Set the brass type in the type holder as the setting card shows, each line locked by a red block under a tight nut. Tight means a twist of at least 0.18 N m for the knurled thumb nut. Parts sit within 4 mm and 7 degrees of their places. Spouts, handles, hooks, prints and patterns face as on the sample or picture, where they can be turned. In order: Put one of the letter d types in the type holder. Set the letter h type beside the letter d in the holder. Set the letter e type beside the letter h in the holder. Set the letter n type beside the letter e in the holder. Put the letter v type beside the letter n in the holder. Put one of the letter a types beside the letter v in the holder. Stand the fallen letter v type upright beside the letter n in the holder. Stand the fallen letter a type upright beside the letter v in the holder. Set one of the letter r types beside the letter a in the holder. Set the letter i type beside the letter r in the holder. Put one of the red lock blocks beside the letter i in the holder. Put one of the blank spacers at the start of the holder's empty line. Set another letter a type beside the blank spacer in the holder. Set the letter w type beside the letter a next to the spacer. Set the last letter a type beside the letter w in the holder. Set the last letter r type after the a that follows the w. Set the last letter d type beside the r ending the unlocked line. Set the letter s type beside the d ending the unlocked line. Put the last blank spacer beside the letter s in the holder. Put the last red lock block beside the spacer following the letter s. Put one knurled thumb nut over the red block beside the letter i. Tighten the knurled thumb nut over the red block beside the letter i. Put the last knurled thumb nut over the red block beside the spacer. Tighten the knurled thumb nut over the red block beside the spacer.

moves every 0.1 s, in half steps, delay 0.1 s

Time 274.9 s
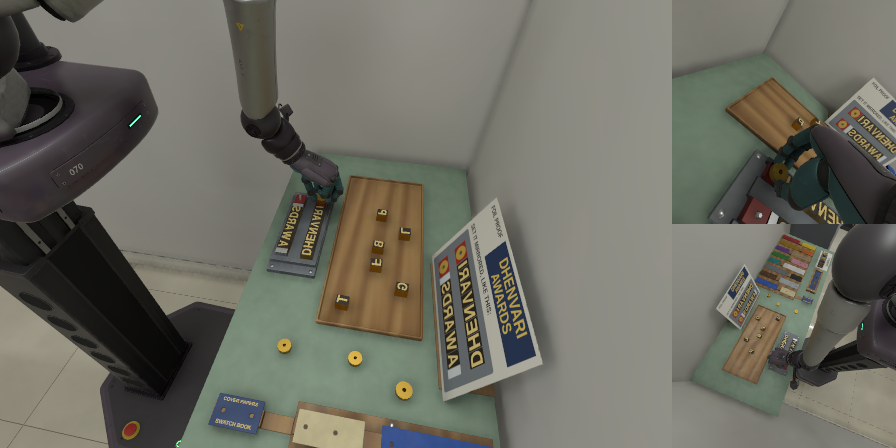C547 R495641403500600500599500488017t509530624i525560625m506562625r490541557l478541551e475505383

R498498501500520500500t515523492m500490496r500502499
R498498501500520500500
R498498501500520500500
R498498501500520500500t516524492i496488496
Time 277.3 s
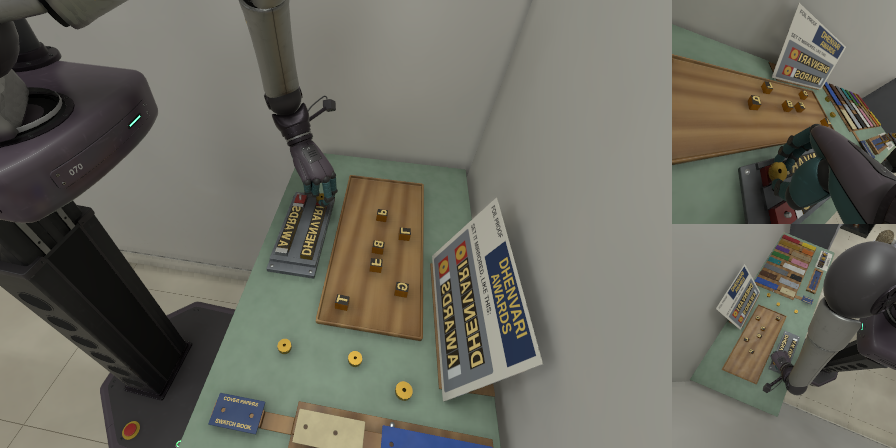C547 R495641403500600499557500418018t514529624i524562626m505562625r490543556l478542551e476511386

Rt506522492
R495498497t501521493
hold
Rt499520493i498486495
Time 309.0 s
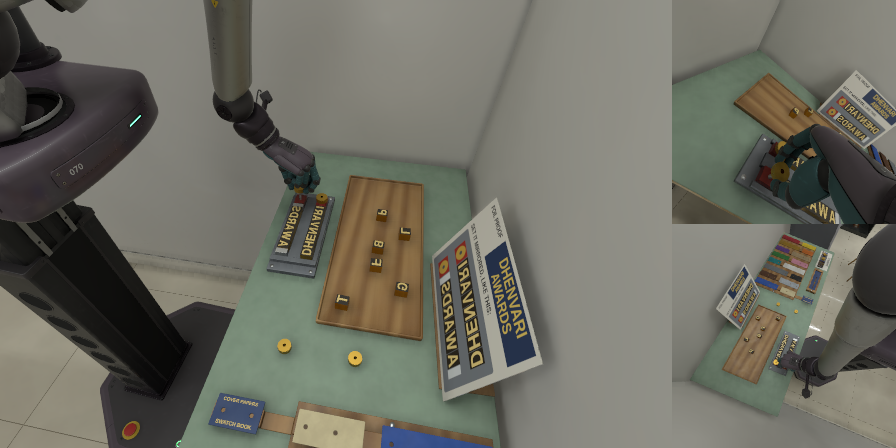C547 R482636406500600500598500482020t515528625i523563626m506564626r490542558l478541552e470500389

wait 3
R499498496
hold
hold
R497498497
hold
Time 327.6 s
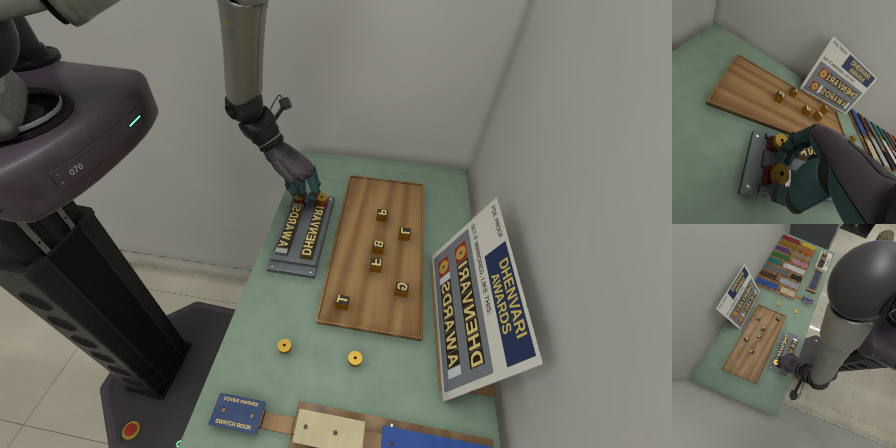C547 R483641405500600500595500468032t515523624i524570625m506570626r490541565l478540558e474508387

R494498499500364500500e513482456
R496498498500364500500r500499501l500500501
R496498498501364502500
R496498498501366502500
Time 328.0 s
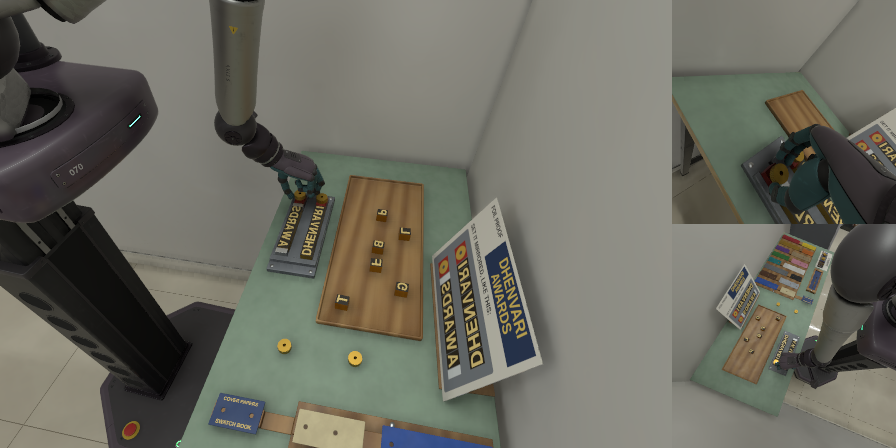C547 R482641406500600499590500543032t515523624i524570625m506570626r490540566l478540559e477505379

R496498498501370502500e536500357
R497500497500374500500t500503500i500497500m500496500e538520309
R501498494502386499500t500505500i500496500m500495500
R505498493503402497500i500496500m500494500
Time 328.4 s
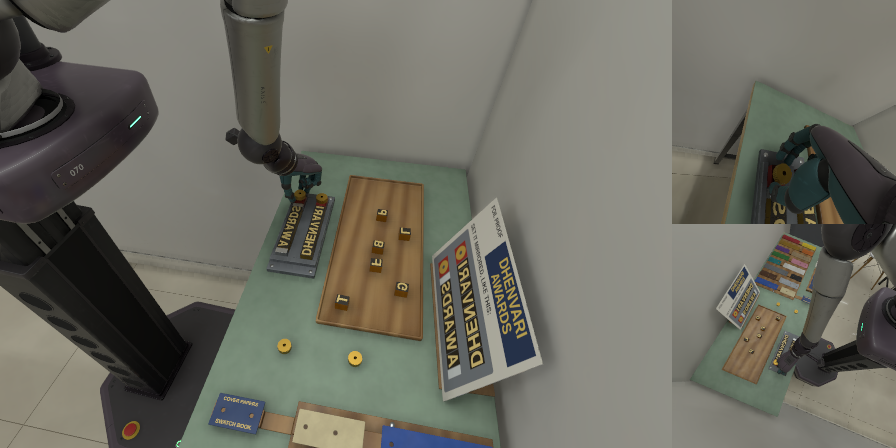C547 R481642406499600499540502592027t515525624i524567625m506567626r490540566l478540559e482506354

R511496494503432497500t500504500i500496500m500494500
Rt500499500i500496500m500499499
Ri500496500m500500499
Ri500496500
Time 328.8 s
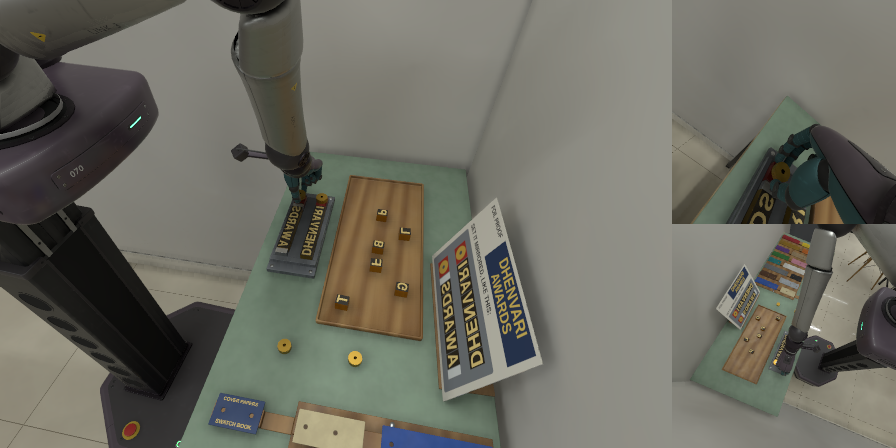C547 R482641405500600499510501599023t515527624i524563625m506566625r490540566l478540559e483513333

Rt500507499i499498499m500495499
Rt501516496i498494498m500491497r500500497l501500498
Rt502523493i498490497m499488496
R499498498500510500500i498489497r500500497l501500497
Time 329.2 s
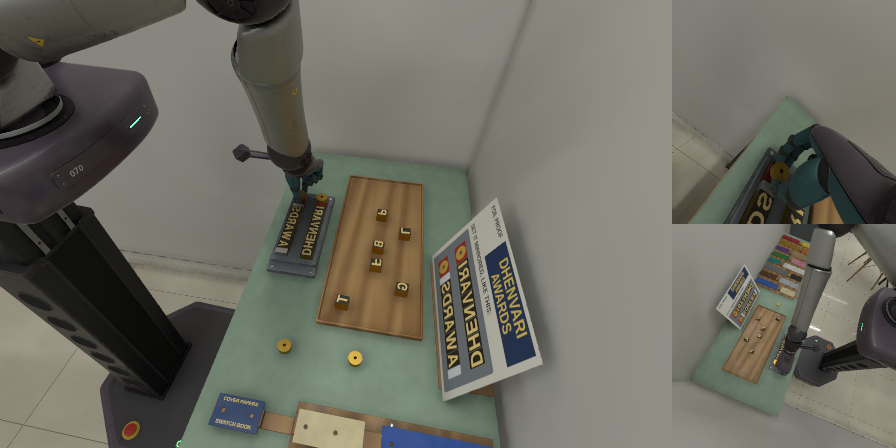C547 R482642405500600500511500599019t515530624i524563625m506563625r490540564l479540558e483514332

R498498501500532500500t502521493i498489496m499489496r500500497e502458588
R497498503500560500500t501519494m500490496r500500497l501500498
R500498503500588500500t501514496i498492497m501493497r500500497l500500498
R503496500500608497500t503517495m501492497r500500497l500500498
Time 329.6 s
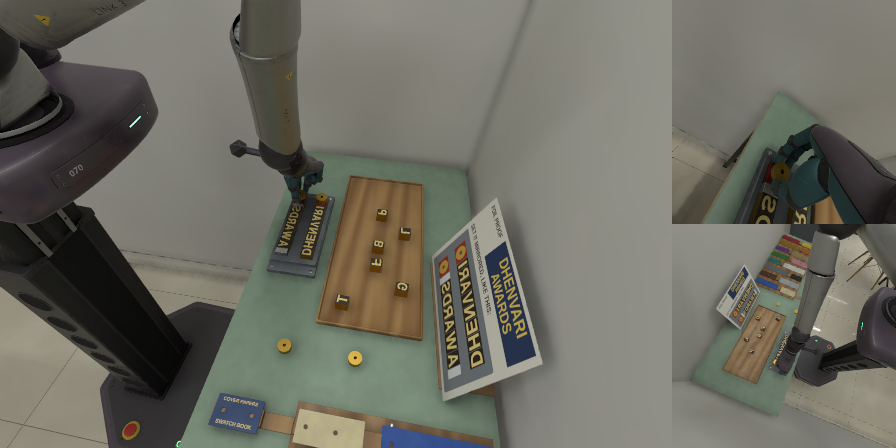C547 R482642406499600500536500593018t513529624i524561625m506562625r490540561l479540555e483507349

R503496497499622496500t505520494i499493498m500491497l500500498
R502496496497630497500t506524492i499492497m500490496r500501497l500501498
R502498496497634497500l500501498e477512614
R500498497497636497500m500491496
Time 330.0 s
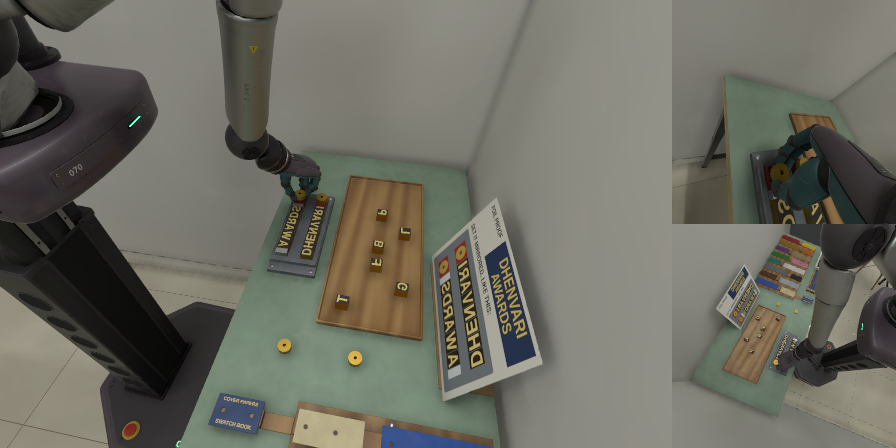C547 R482642406499600501588500548018t514528624i524560625m506562625r490540558l478541552e480506371

R500498497499636498500r500501499l500501499
R499498498499636498500e487524557
R499498498499638498500
R499496498499638498500t504523492r500501499l500501499
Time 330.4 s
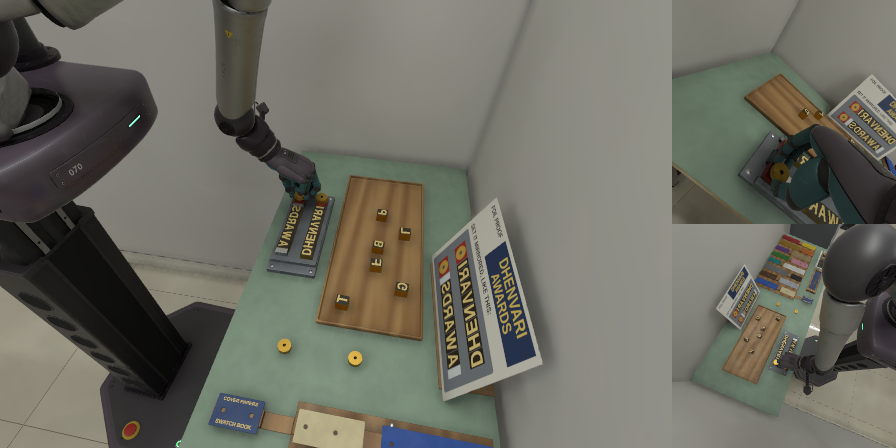C547 R482642405500600500597500474018t514528624i524560624m506562625r490541557l478541552e477510381

R497496500500638500500
R497498500500638500500
R497498500500638500500t505523492r499502499
R497496500500634500500
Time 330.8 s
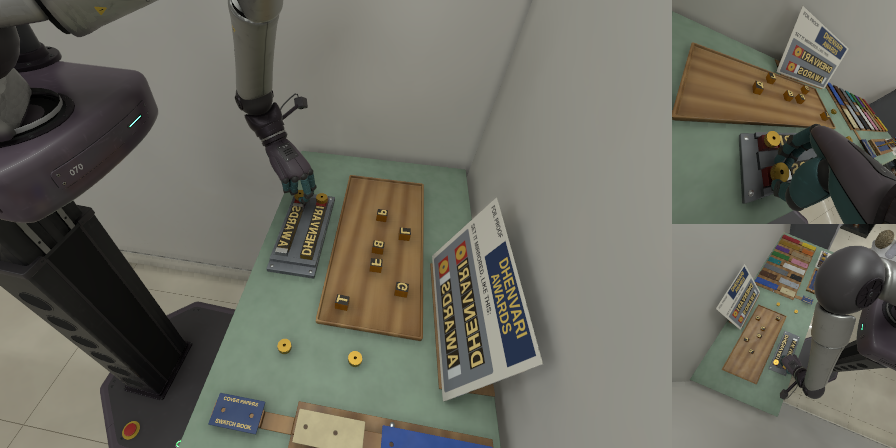C547 R482642405501600500551500414017t514529624i524561625m506562625r490542556l478542551e479517382

R497496500500620500500
R500496500500600500500t504517495i498493498m500492497
R500496500500570500500t501506499i499498499m500497499r500499500
R500498500502542499500t500499500i500501500m500501500
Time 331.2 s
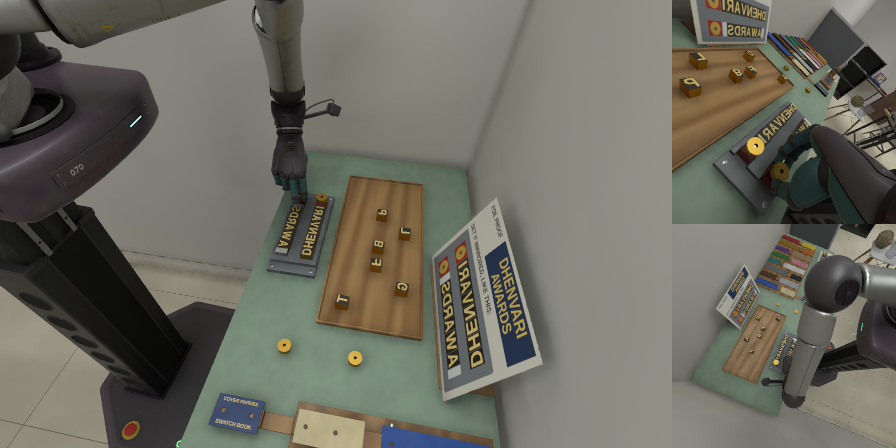C547 R482642405501600499494499400018t514529624i524562625m506563625r490543555l478542551e482523378

R500498500502518499500t500497500i500503500m500503500
R499498498502498499500t500495500i500505500m500505500
R497498500501472502500t501495500i500506500m500506499r500498503l500500503
R497498500500442500500t501497500i500505500r500498506l501498505
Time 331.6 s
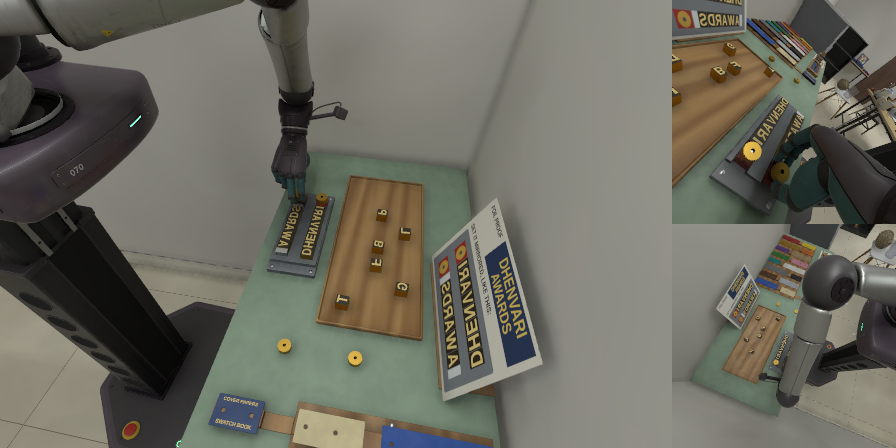C547 R483641405501600500491500400028t513525624i524567625m506568625r490542556l478542551e482523377

R497498500500410500500m500502500r500499505l501497506
R497498500500386500500r500500503l500499503
R499498498500372500500i499500500r500501504l500500502
R497498500500368500500l500500502
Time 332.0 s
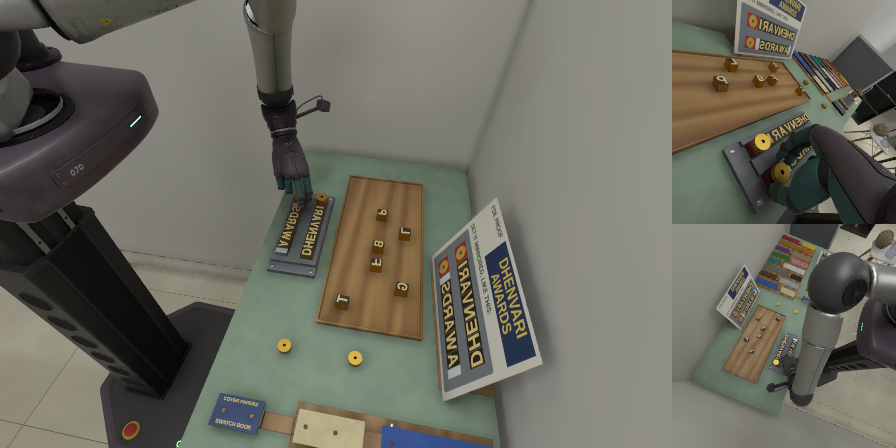C547 R483641405500600500546500411032t514523624i524570625m506570625r490541562l478540556e479517381

R496498498499366498500
R496498498499366498500r500500502e488462502
R496498498499366498500l501500501
R497498500500366500500r500499501
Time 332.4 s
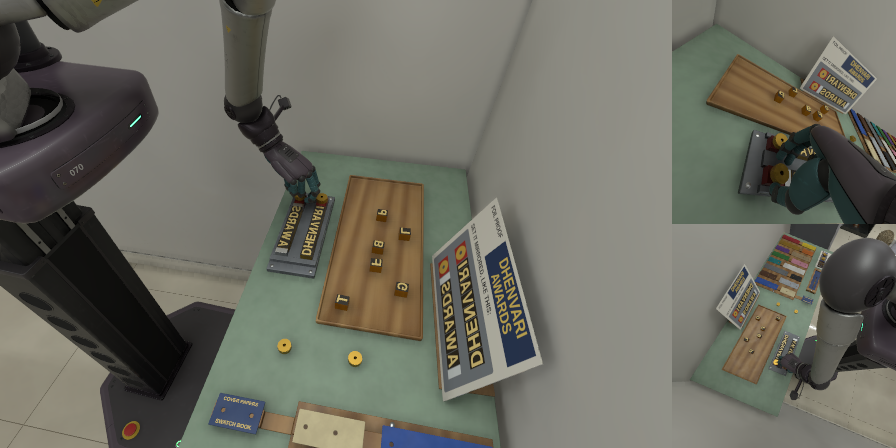C547 R483641405501600500595499468032t514523624i523569625m506570625r490541565l478540558e477510382

R494498499498364501500r500499501l501499501
R494498499500364500500e519480431
R496498498500364500500
R497498500501366502500
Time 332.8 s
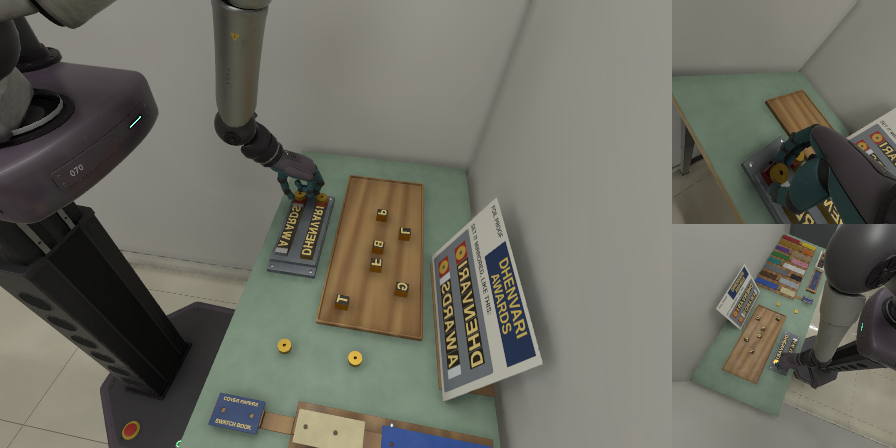C547 R482641406500600499590500543031t514523624i523569625m506570625r490540566l479539559e479506374

R499498498501370502500
R497500497501374502500t501503500i500498500m500497500e526516332
R499498496502386499500t501504500i500497500m500495500
R502498493502402499500i500497500
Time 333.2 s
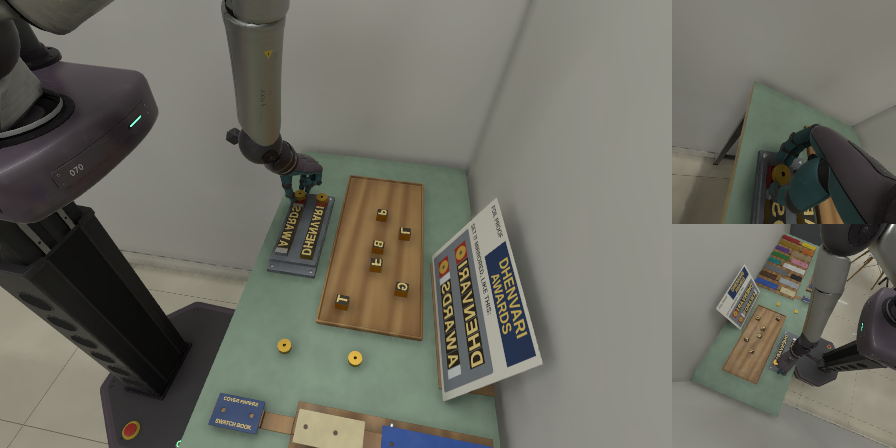C547 R481642406499600499540501592027t515525624i523568625m506568625r490540566l479539559e483507352

R508496494502432496500t500503500i500497500m500495500
R511498494t500503500i500497500m500495500
Rt500498501i500497501m500500499
Rt500498500i500497500m500500499
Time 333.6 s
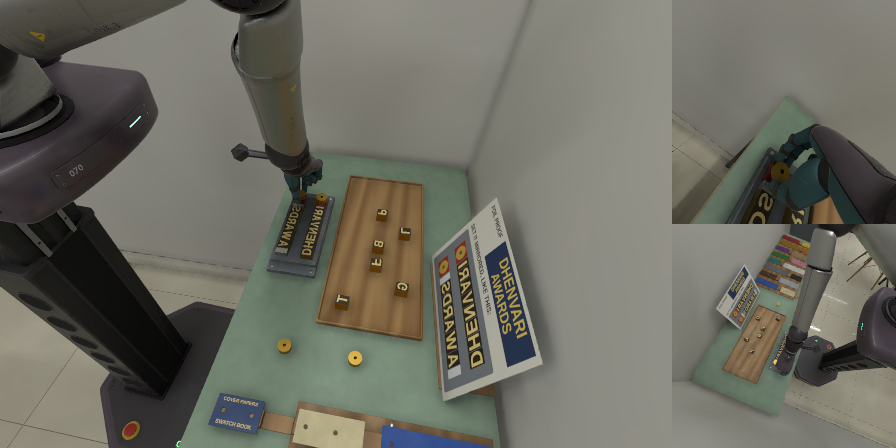C547 R482641405501600499511501599022t515527624i524565625m506564626r490540566l479539559e483514333

Rt500506498i500498499m500496498r500500499
Rt501516496i499494498m500491498r500500497l500500498
Rt502523493i498490497m499488496
R497498500500510500500t501514497i499493498m499493498r500500497l501500497
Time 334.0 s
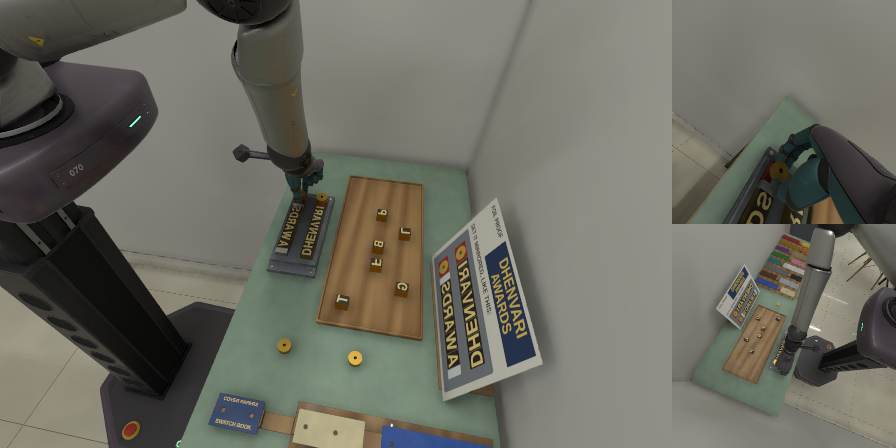C547 R482642405501600500511500599018t516530624i524564625m506562625r490540564l479539558e483514332

R496498501501532502500t501514496i499492497m500493497r500500497
R497498503501562502500l501501497
R497498503500590500500t502515496r500500497e492454656
R498496501499610498500t504518494i499493498m499492497r500500497l500500498
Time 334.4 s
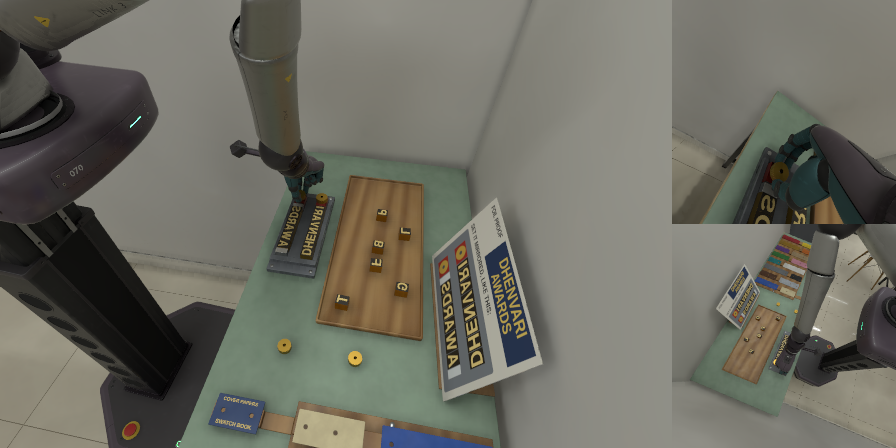C547 R482642406499600501537500593018t512528624i524562624m507561625r490540561l479540555e483508348

R500498500497624497500t506522493i499493498m499491496l500500498
R500498497497632497500t507523492r500501497l500500498
R500498497497634497500l500501498
R500496497499636498500
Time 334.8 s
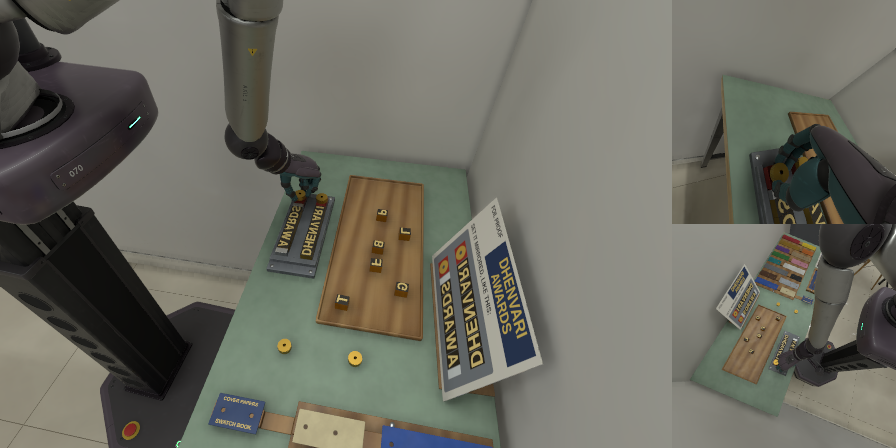C547 R482642405499600500584500554018t513529624i524562624m506561624r490540558l479540553e481506365

R499496498499636498500e482522576
R499496498500638497500t507522493r500501499l500501499
R497498500499638498500
R498498501499638498500
